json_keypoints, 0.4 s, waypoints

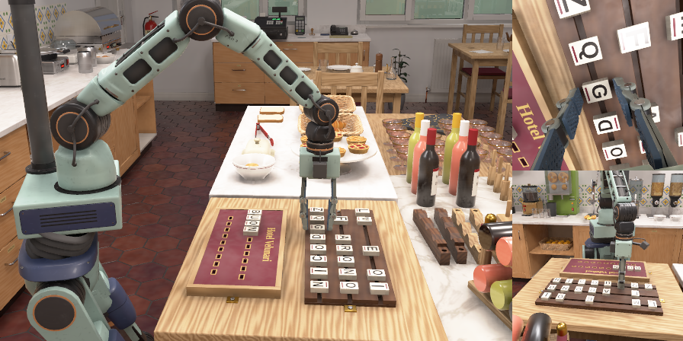R 569 -65 37, -1 0 -100, 96 -30 -1, 47. Base. Camera 131 -1329 629, 21 92 -33, 97 -22 -1
{"arm": {"points": [569.8, -64.1, 157.2, 537.0, -54.7, 37.4, 600.9, -74.5, 37.1]}, "base": [0.0, 0.0, 0.000]}

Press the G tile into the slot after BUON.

{"arm": {"points": [569.8, -64.0, 152.8, 537.1, -54.2, 33.0, 600.7, -74.9, 32.6]}}
